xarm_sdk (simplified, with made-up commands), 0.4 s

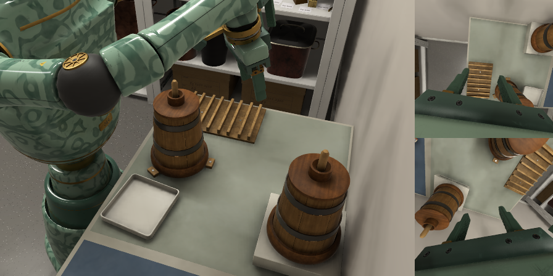R 544 14 311, 17 16 -97, -66 75 0, 65. L 506 242 315, 26 -1 -96, -6 -100 0, 65. Base. Camera 713 -643 796, -28 67 -69, 93 38 0
right.set_servo_cartesian([544.4, 13.6, 310.8, 179.9, 13.6, -138.8])
right.set_gripper_position(504)
left.set_servo_cartesian([506.5, 242.1, 315.2, -179.8, -15.3, -3.6])
left.set_gripper_position(503)
base.move(0.0, 0.0, 0.0)

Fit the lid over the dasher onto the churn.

right.set_servo_cartesian([555.0, 11.8, 311.9, 180.3, 14.0, -138.8])
left.set_servo_cartesian([506.1, 242.0, 315.4, -179.8, -15.3, -3.6])
base.move(0.1, 0.0, 0.0)
